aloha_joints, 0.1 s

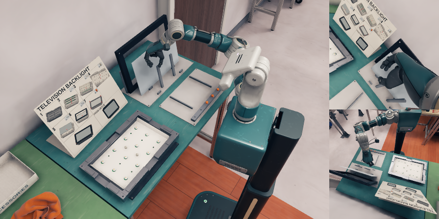R joints 71 69 -50 105 79 -81 23, 539 -294 245, -6 4 -100, 98 18 -5, 26, tips 15 27 124, 24 67 125, 6 68 125, -10 40 66, -21 39 60. Torso joints 701. Base. Camera 29 692 1205, 27 -59 -76, -91 -42 -1
[1.240, 1.208, -0.866, 1.838, 1.371, -1.408, 0.396, 0.27, 0.015, 0.027, 0.124, 0.024, 0.067, 0.125, 0.006, 0.068, 0.125, -0.010, 0.040, 0.066, -0.021, 0.039, 0.060, 0.701, 0.000, 0.000, 0.000]

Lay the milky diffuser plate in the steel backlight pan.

[1.264, 1.226, -0.855, 1.720, 1.350, -1.462, 0.360, 0.27, 0.015, 0.027, 0.124, 0.024, 0.067, 0.125, 0.006, 0.067, 0.125, -0.010, 0.040, 0.066, -0.021, 0.038, 0.059, 0.701, 0.000, 0.000, 0.000]
